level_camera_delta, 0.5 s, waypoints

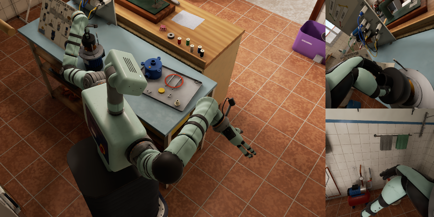R 316 958 598, 68 71 17, 26 -2 -96, 81, tips 13 -10 103, 18 89 104, 3 90 105. L -437 1181 1482, 0 100 0, 20 0 -98, 27, tips 13 -19 104, 20 -58 105, 5 -59 105. Base. Camera 1438, 1 79 62, 100 -1 0

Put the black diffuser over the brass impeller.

R500500500500500500500i500500500 L502510498500500500485t502482495i499509497m501508498 B500500500
